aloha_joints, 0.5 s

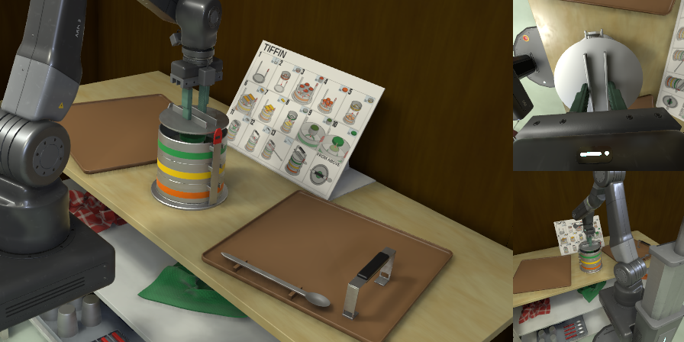R joints -16 27 94 0 58 -73, 497 58 964, 0 0 -100, 100 -2 0, 32. Torso joints 434. Base. Camera -431 -1011 1552, 65 60 -46, 71 -69 10
[-0.281, 0.479, 1.642, -0.004, 1.020, -1.266, 0.29, 0.434, 0.000, 0.000, 0.000]

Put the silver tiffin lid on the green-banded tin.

[-0.282, 0.518, 1.668, -0.004, 0.957, -1.273, 0.39, 0.434, 0.000, 0.000, 0.000]
